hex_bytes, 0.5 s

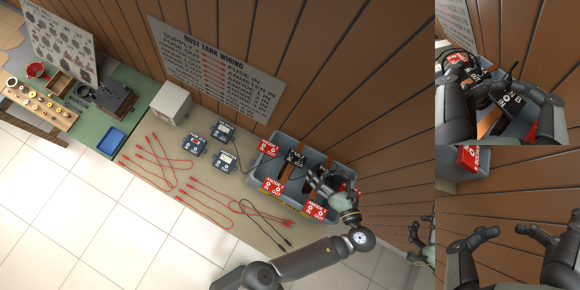R 623 849 -6, 0 40 91, 6 -91 40, 22, tips 0 -21 129, 23 103 129, 0 19 131, -23 100 132. L 390 908 155, -17 29 94, 98 0 18, 5, tips 0 14 129, 23 -78 145, 0 -9 131, -23 -77 145. Base. Camera 1969, -1 96 27, 100 1 0

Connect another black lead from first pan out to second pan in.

800800800800800800D2C8008008008008008008008008008008008007847FD8298077E6817FFF8007F380080080080080080D800800800800800800800
